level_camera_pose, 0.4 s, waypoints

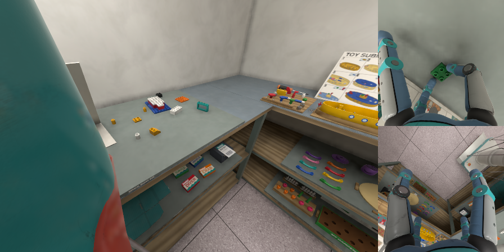R 521 -24 -135, 0 100 0, -61 0 79, 126, tips 0 -73 123, 72 0 123, 0 72 123, -72 0 123. L -596 300 375, -1 100 1, -77 -1 64, 32, tips 0 23 123, 96 0 109, 0 -23 123, -96 0 108. Base. Head 52 34. Camera 327, 0 57 82, 100 0 0
R630494216500600500439500579126t500500500i500500500m500500500r500500500 L351575344499600501423499564032t500500500i500500500m500500500r500500500 B500500500 E500500

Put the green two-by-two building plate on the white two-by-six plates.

R630494217500600500438500578126 L351575344499600502424498565020t500495500i499500500m500507500
